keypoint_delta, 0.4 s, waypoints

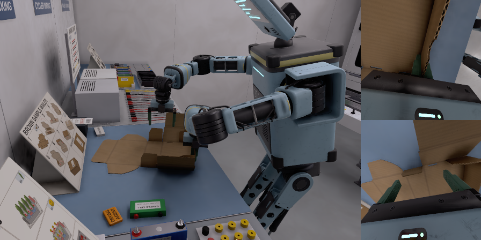R -66 538 1173, 0 100 1, 100 0 -4, 110. L 96 627 996, -2 100 0, 100 2 -4, 3. Base. Camera 647, 2 40 92, 100 -5 0

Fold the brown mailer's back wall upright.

R478501503499499499499501499 L499513500499500500508500500 B500500500
